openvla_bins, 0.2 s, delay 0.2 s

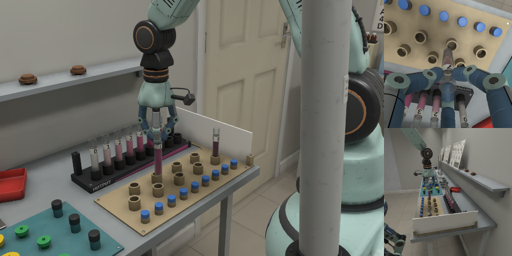R -86 23 898, -1 92 39, -84 20 -50, 13, tips 0 -15 145, 12 7 146, -13 7 145. Base. Camera 546, 1 -92 -40

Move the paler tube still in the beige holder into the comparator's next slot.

133 113 163 128 128 128 0 128 128 128 128 128 128 128 128 128 128 128 128
